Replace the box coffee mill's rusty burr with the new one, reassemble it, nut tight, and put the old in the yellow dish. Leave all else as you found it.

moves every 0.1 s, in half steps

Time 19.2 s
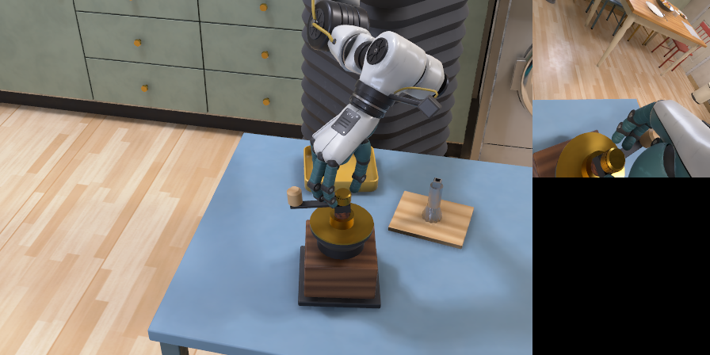C538 R523679465501600498412500452036t515521624i524572626m506572625r490540566l478539559e528651557

R502496505502600501500
R502496505502584501500t500505500i500494500m500495500
R502496505502562501500t500504500i500494500m500495500
R502494505502540501500t500504500i500494500m500495500
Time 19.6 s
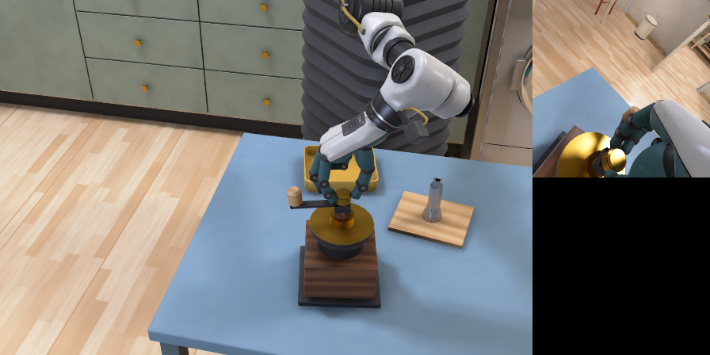C538 R523679465500600499400500503023t515527624i524564626m506565625r490540566l478539559e541637547

R500494506502520501500t500499500i500493500m500495500
R500496506500508500500i499499499m500495500
R500496504m500495500
Rt501502500i499496499m500499500
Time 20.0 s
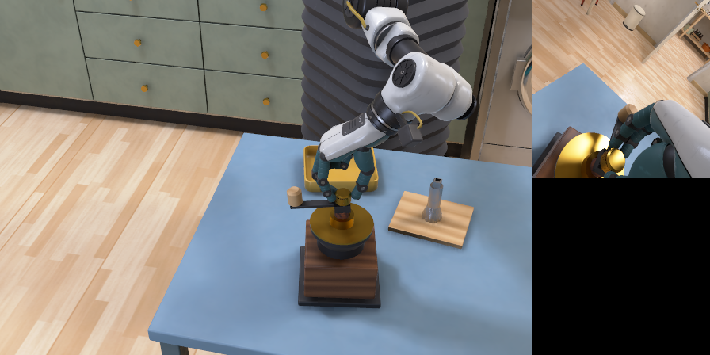C538 R523679466500600499400500509022t514525625i524563625m506561626r490540566l478539559e543633545

Rt501508499i500492499m500498499r500500499
R503496503500488500500t501510498m500498498r500500497l501500497
R503496503500464500500t501510498i499492498m500496498
R501496503500438500500t501511497i498491497r500500497
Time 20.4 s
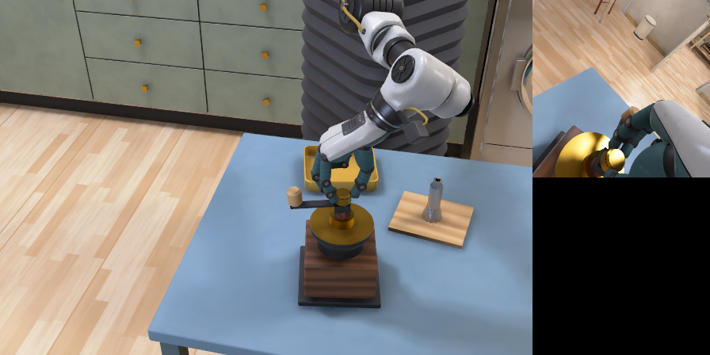C538 R523679466500600500400500494019t515528624i525562626m507561625r490540563l479539557e541637547

R501496503500418500500t501512497i498490497m499494498r500500497l501500498
R501496503500406500500t501513496m499494497l500500498
R501496503500396500500r500500497l500500498
R502496505500386500500t502514496i498489496l500500498
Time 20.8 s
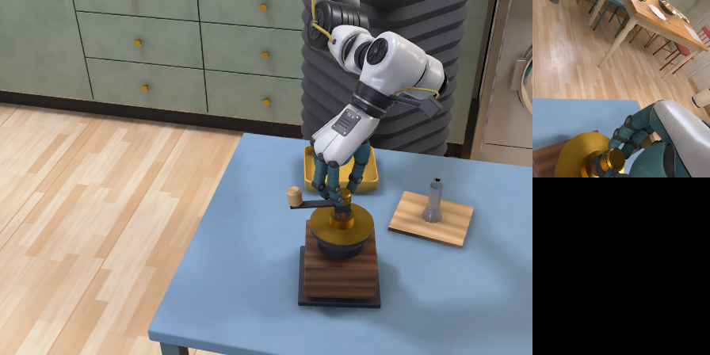C538 R522679465500600500425500434018t514528624i525562626m506560625r490540560l479539554e528651557

R502496505500380500500t501510498i498490497m500496499r500501497l500501498
R502496505500378500500t501511497m500496498l500501498
R502496505500378500500t501512497i497488496m500494498l500501498
R504496506500380500500t502514496i497487496m500493497r499501499
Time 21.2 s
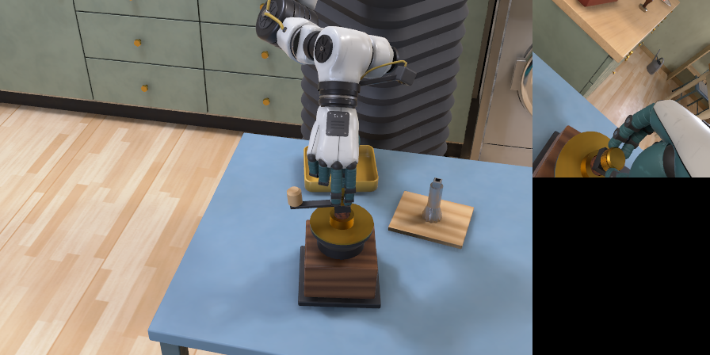C538 R523679465499600499499499400018t514529624i525563626m506561625r490541557l479541552e504652565

R502496505501390498500l500501499
R502496507501404498500r499501499
R502496507501410498500r500501499
R502496507503412499500
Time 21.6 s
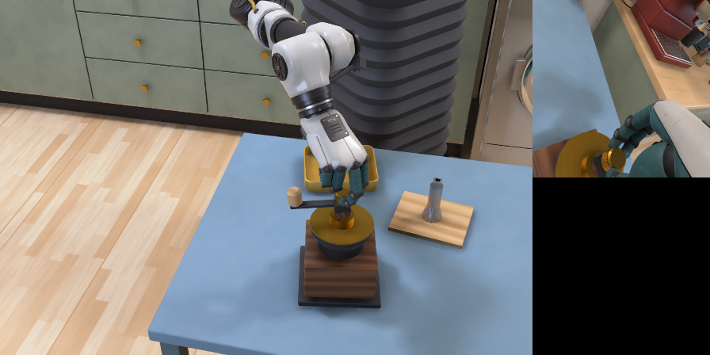C538 R523679465499600499561500421018t513529624i524562626m506561625r490542556l478542551e492643563

R500496506503410499500
R500496506502414501500
R499496508502418501500
R499496508503432499500t502507498i499493498m500496498
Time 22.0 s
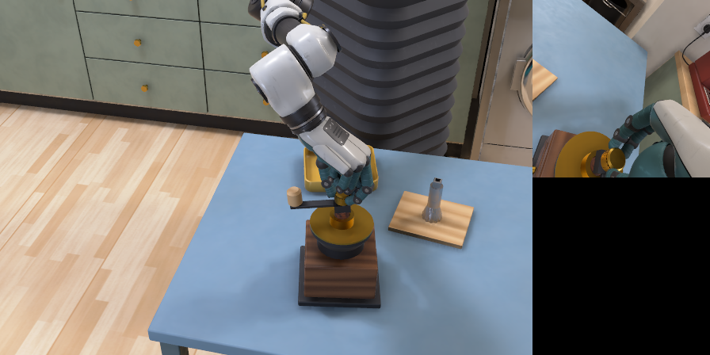C538 R523679465499600498594500467018t513529624i524562626m506561625r490542556l478542551e501636552

R499496508503450499500t499500500i500499500m500501500
R498496510502482501500t499498500i500502500m500503500
R498496510502520501500t500496500i500504500m500505500
R497496507502550501500t501491500i500513499m500511500r500499502l500499501
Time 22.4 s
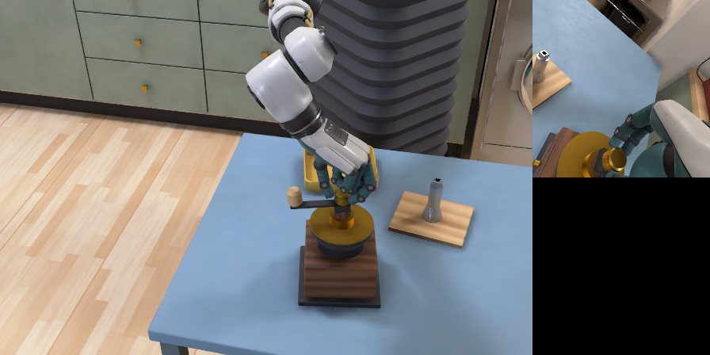C538 R523679465500600499596500471025t513525624i525566627m506565625r490542556l478542551e505632548

R498496506500572500500t502494500i499512498m500511500r500497503l500499504
R500496504500584500500t501498500i499506499m500507500r500499506l500499503
R505496504498590499500t501501500i499500500m500501500r500500504l501499505
R507496503499590497500i500498500r500500503l501499504
